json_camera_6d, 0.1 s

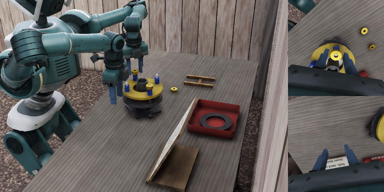R -96 3 1343, 3 86 51, 33 -49 81, 46. L -39 -109 1635, 3 86 51, 92 -22 32, 41. Base. Camera 898, -3 -86 -51
{"right": {"position": [-0.096, 0.003, 1.343], "rotation": [-0.944, -0.146, 0.296, 0.328, -0.487, 0.810], "gripper": 0.046}, "left": {"position": [-0.039, -0.109, 1.635], "rotation": [-0.387, -0.460, 0.799, 0.922, -0.219, 0.320], "gripper": 0.041}, "base": [0.000, 0.000, 0.000]}

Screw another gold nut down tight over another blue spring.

{"right": {"position": [-0.097, 0.003, 1.343], "rotation": [-0.944, -0.146, 0.296, 0.328, -0.486, 0.810], "gripper": 0.046}, "left": {"position": [-0.039, -0.109, 1.635], "rotation": [-0.749, -0.319, 0.580, 0.662, -0.398, 0.635], "gripper": 0.041}, "base": [0.000, 0.000, 0.000]}
